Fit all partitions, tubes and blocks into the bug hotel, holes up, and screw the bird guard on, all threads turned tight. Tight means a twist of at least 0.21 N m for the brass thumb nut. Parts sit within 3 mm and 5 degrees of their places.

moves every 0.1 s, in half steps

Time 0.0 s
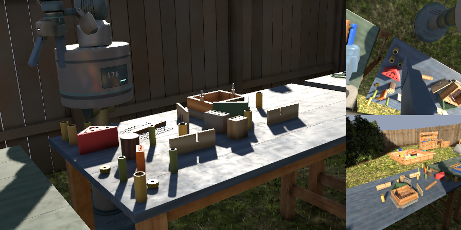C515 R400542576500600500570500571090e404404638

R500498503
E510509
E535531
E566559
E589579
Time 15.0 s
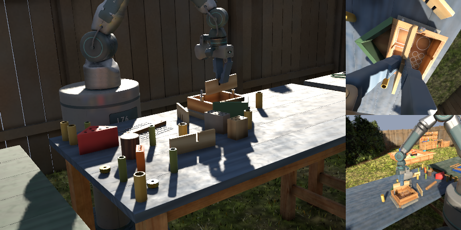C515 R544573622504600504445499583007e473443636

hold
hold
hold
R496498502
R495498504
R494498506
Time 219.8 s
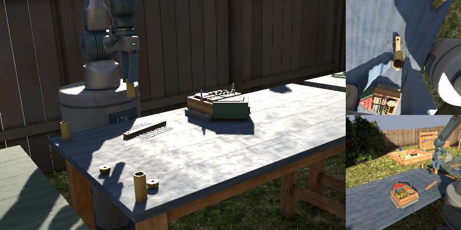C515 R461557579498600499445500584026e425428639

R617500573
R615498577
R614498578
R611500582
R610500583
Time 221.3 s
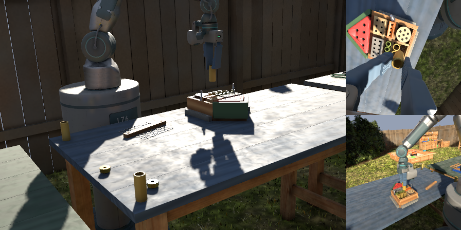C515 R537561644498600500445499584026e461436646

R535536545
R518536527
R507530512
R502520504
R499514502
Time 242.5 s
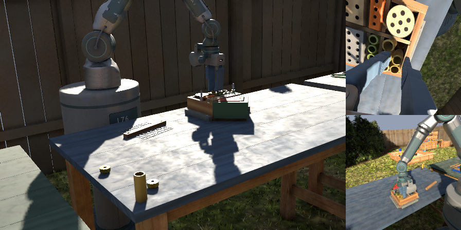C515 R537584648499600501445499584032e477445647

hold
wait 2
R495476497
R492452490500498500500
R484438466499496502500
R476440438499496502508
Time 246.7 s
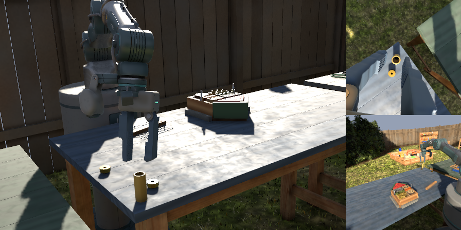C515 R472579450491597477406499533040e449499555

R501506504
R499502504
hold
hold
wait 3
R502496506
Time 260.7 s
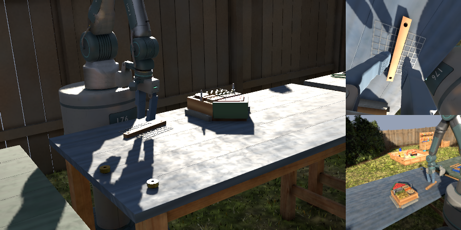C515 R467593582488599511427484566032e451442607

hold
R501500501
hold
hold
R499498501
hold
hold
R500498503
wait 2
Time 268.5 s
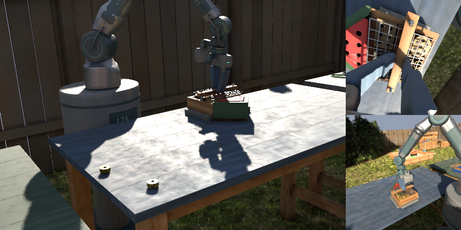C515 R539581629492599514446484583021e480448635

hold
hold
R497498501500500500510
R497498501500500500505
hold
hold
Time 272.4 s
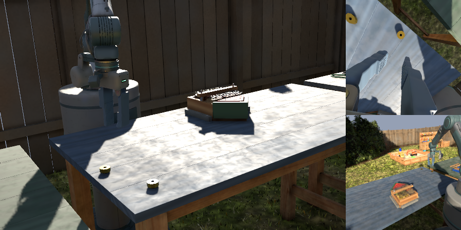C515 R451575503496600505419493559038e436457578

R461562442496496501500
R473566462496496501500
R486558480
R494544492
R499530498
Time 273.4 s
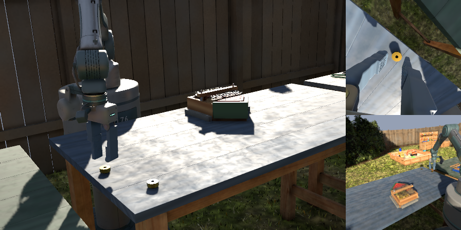C515 R444594493495600503418494557038e434470566

hold
hold
R499496503
hold
R501496504
R502496506
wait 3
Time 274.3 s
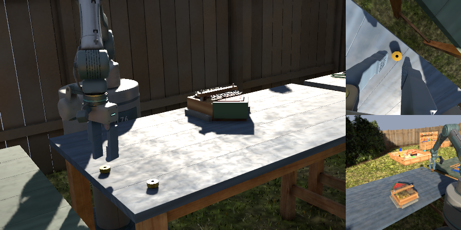C515 R444594494495600503418494557038e434470566

R499508503
R499522503500498500500
R499534503
R500534500
R500530500
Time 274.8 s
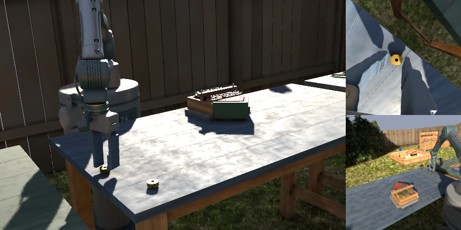C515 R444601493495600503417494556038e435474564

R501520502
R501510502
R503500501
R503496501
hold
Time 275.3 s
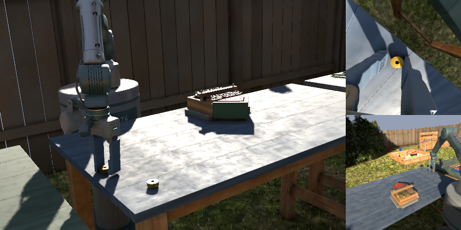C515 R445603493495600503417494556038e435476563

R501496502500500500462
hold
hold
R499498503
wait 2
R499478503
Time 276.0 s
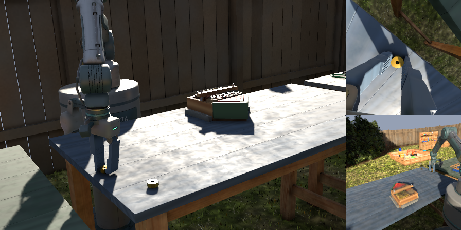C515 R445603493495600503417494556029e435476563

R501456504
R505426511500494500500
R511410519500488500500
R519402533500482500500
R529408548500480500500
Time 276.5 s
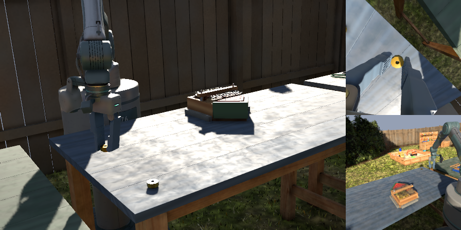C515 R447586496495600503414494550029e435464571

R540422567503474501500
R550438580503470501500
R559456596502466499500
R567470607500462500500
R570484614502458499500
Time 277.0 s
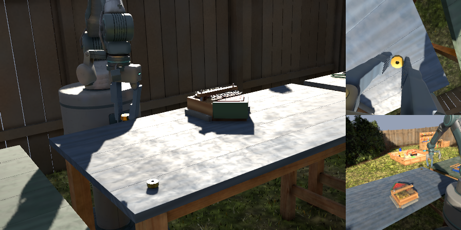C515 R460572517494600501403494525029e440449589

R571492614502456500500
R571498614502454500500
R572498616502454500500
R572498616502454500500
R573498614502452498500
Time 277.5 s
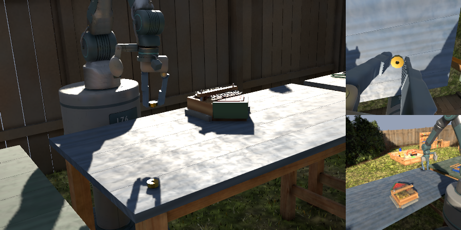C515 R479571546493600499401493485029e446441606

R574498616502452498500
R574498616502452499500
R574498615501454498500
R571498615501456498500
R572498614503458499500
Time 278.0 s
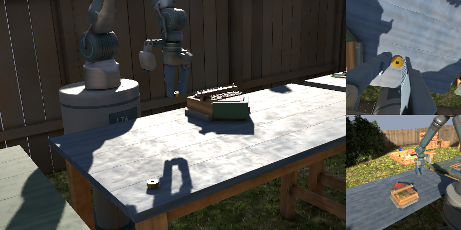C515 R497571575494600496416493446029e452437620

R573498615503460499500
R574500614504464498500
R571498610503468497500
R564498597503474497500
R554498581501480499500
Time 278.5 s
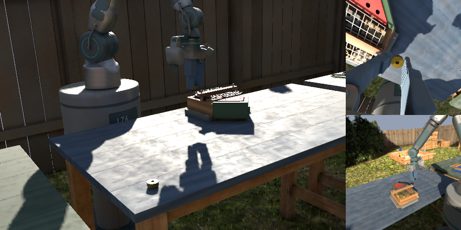C515 R515571603495600495436493423029e458437632

R539498561502486499500
R527498542502492499500
R515504524
R506510508
R501510502502500499500
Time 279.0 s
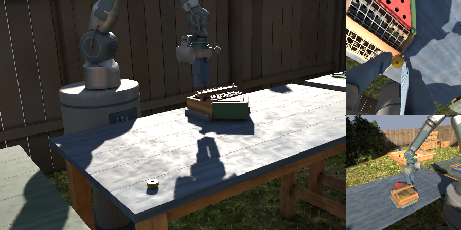C515 R521572612495600495441494419029e462438635

R500506500
R498502501
hold
R497498500
hold
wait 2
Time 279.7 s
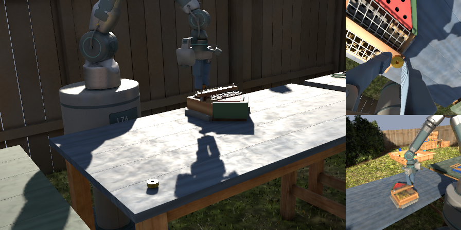C515 R522574612496600496442494419029e463438634

R496498498
hold
R496498498
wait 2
R496498501
R496500501
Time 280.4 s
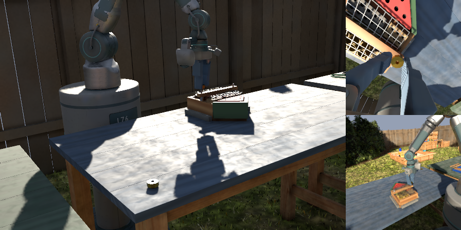C515 R521574612496600496442494419029e463438634

R497502502
R497506502
R498508501
R497508500
R497498500
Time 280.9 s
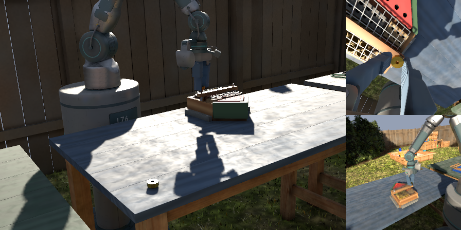C515 R521575612496600496442495419029e464439634

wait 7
R498500501
hold
hold
R497502500
R498502501
hold
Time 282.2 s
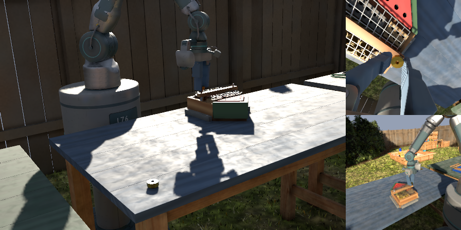C515 R521575612496600496441494419029e464439634

R500502500
hold
R497500500
R497498500
R497498500
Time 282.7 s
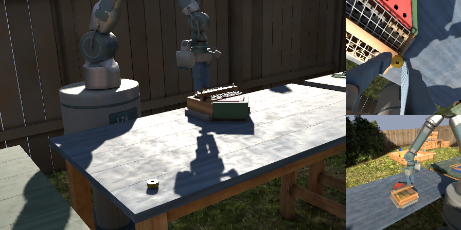C515 R521576612496600496442494419029e464439634

hold
R497502500
R497502500
R497502500
R498502501
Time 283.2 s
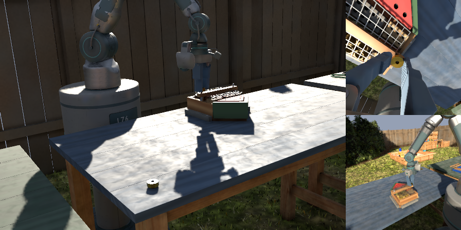C515 R521577612496600496442494419029e465439634

hold
R497502500
R497502500
R497504500
hold
hold
hold
R497502500
hold
hold
R497498500
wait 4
R495498503499522498500
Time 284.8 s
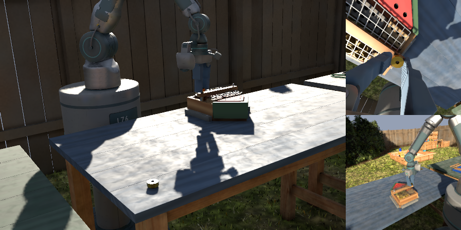C515 R521577612496600496442494419028e465439634

R493498505499548498500
R492498509499580498500
R490498513499604499500
R492498517498618499500
R496498518500622500500
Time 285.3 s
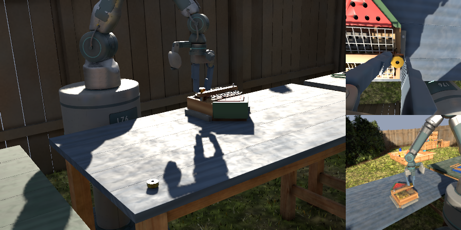C515 R520577614495600497403495478028e465439634

R498498518502624500500
R502498516502624498500
R505498513502622498500
R506498513501622497500
R508498511500622500500
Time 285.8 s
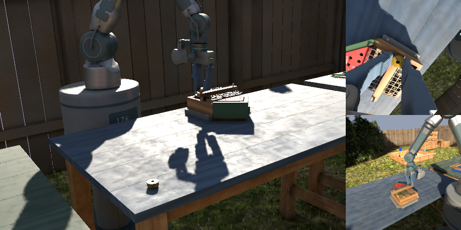C515 R522577618496600503435495576027e465439634

R509498508500622500500
R511498504501622498500
R512498502501624498500
R512498499500624498500
R512498496500622498500
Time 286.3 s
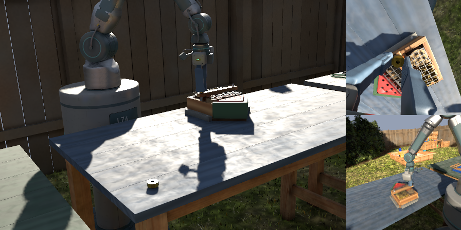C515 R525577618501600505536495593027e465440634

R510498492499622498500
R509498492499618498500
R506498492499592499500
R503496495499562497500
R502496496499544497500
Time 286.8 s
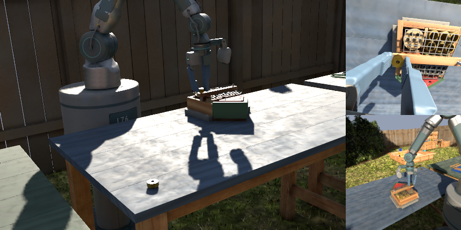C515 R527577616504600502594495533027e465440633

R501496498499540497500
R502496499501540498500
R501498496500546500500
R501496494500574498500
R498496490498602498500
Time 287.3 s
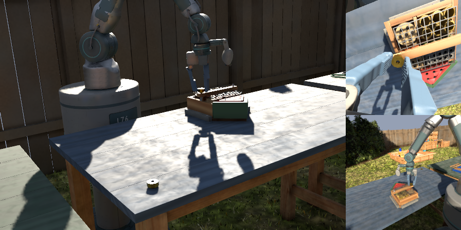C515 R527577614505600500599495489027e465440633

R495496488498620498500
R492498488499622498500
R490498490499624498500
R491498492499616499500
R494496495498580499500
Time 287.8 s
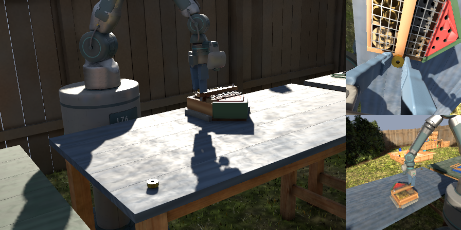C515 R524578612502600496540495409027e465439633

R497496497498540499500
R501496498498516499500
R501496498499512498500
R500496498499510498500
R500496498498510498500
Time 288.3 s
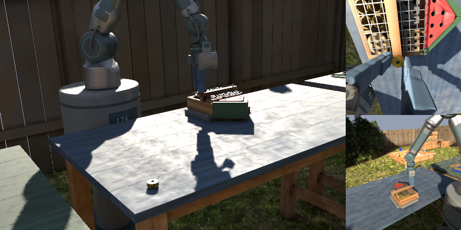C515 R524578612501600495519495402027e465439634

hold
hold
hold
R503498496498500500510
R503498494498498500500
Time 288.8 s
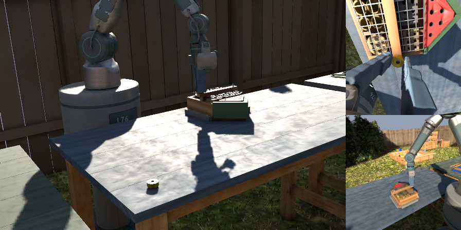C515 R524577611500600495516495401033e465439634

R507498495498478498500
R507496497500454498500
R508496502500420500500
R512496508500394500500
R512498513500380500500
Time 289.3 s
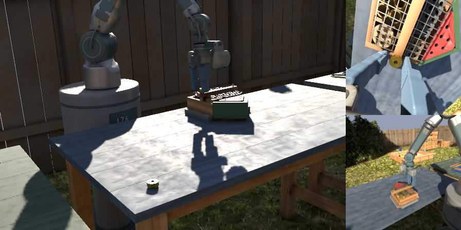C515 R527577612504600496570495429037e465440633

R510498516500378500500
R505498516500378500500
R503498519500378500500
R499496519500378500500
R495496518500378500500
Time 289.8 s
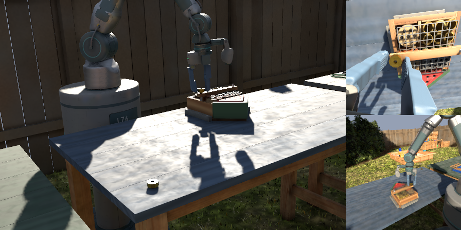C515 R528577616505600501596495527037e466440634

R491498517502376500500
R485498515501376503500
R484498513500378503500
R481498509500378500500
R480498505500378500500
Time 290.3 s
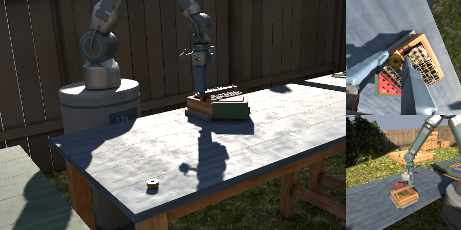C515 R525578620501600505521495598037e466440634

R477496501501378502500
R478496498500376502500
R479498493500376502500
R481498489499378502500
R484498488499378502500
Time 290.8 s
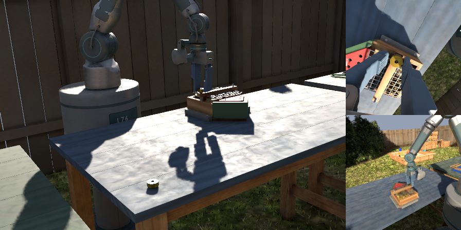C515 R520577618496600503424495564037e465439634

R487498485501378501500
R491498482501378502500
R497496480498378501500
R499496480498378500500
R503498482500378500500
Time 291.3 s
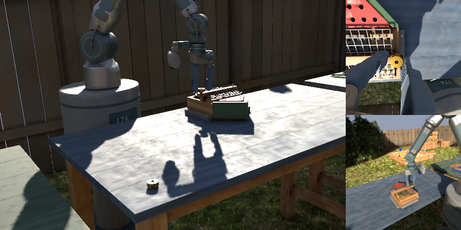C515 R519577614495600497407494463037e464439634

R507498483499384502500
R507498490499412502500
R505498497500446500463
R501498501499476499500
R500498503499492498500
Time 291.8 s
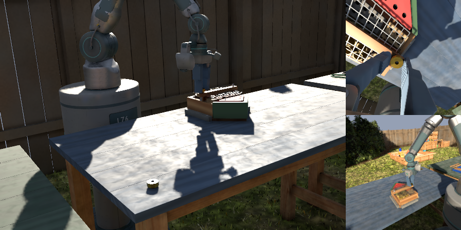C515 R521578612497600495441494419028e465439634

hold
hold
hold
hold
R495496503502522499500
R492496506502548499500
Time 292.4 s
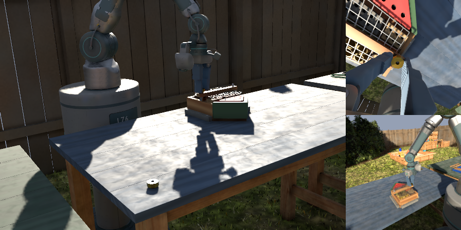C515 R521578612497600495434494425027e465439634

R490496510502580499500
R490496515501606499500
R492498517501622498500
R495498520501624498500
R500496518500624500500
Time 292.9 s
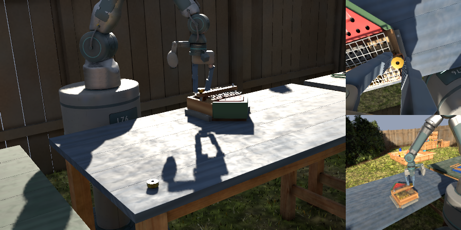C515 R520578615494600499401494510027e465439634

R504496518502624498500
R507496517502624498500
R512496517501624497500
R514496512500624497500
R515496510500624497500
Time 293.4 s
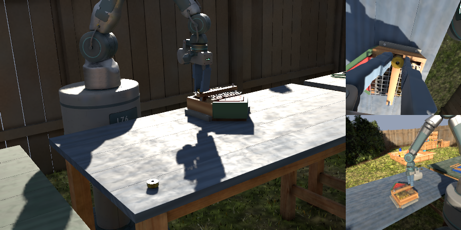C515 R522578618497600504462495592027e465440634

R517496507501624498500
R518496503501624498500
R518496499500624496500
R518496496499624496500
R516496492499624496500
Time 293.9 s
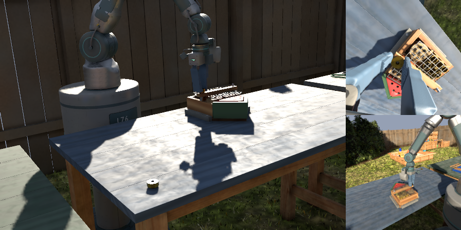C515 R525578618502600504563495577027e466440634

R514496489499624498500
R511498486499624499500
R508498484499626497500
R504496482499626497500
R501496482498624498500
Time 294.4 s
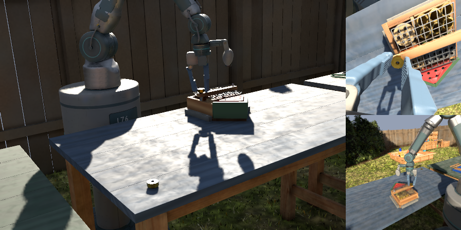C515 R527578615504600500598496481027e466440633

R497496482498624498500
R493496483497624497500
R489496488496624497500
R488496489496620498500
R488496493498592499500
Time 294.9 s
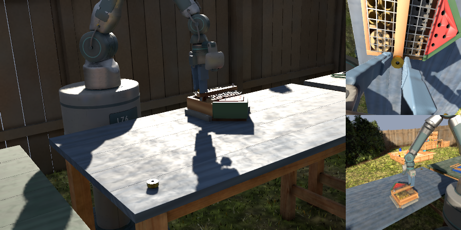C515 R525578612502600495532495405027e465440633

R491496496498556499500
R495496496498526499500
hold
hold
hold
R499496496498500500510
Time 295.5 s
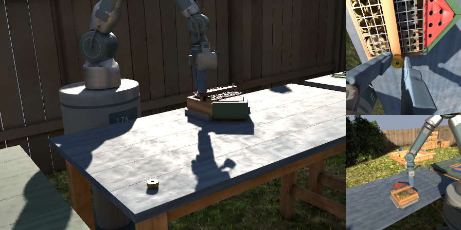C515 R524578612501600495515495401027e465440634

R499496494498496500500
R501496494498478500500
R504498499500454500500
R509498504500422500500
R512498508500394500500
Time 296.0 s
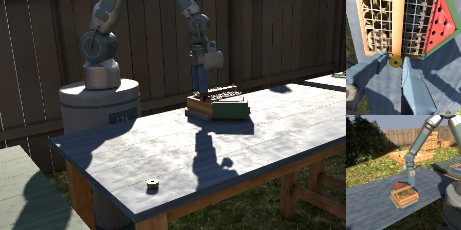C515 R525578611502600495544494411037e465440633

R512498513500380500500
R510498516500378500500
R507498518500378500500
R503496519501378502500
R499496519500376502500
